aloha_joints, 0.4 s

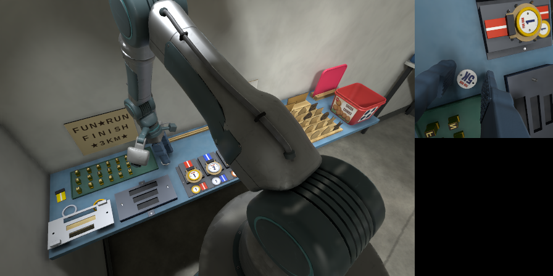R joints 4 62 93 -7 40 -43, 533 -54 43, -28 -6 -96, -69 70 15, 43. Torso joints 211. Base. Camera 34 182 733, 51 -46 -73, -67 -74 0
[0.067, 1.090, 1.624, -0.127, 0.705, -0.755, 0.48, 0.211, 0.000, 0.000, 0.000]

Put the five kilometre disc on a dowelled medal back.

[0.037, 1.119, 1.596, -0.175, 0.713, -0.654, 0.48, 0.211, 0.000, 0.000, 0.000]
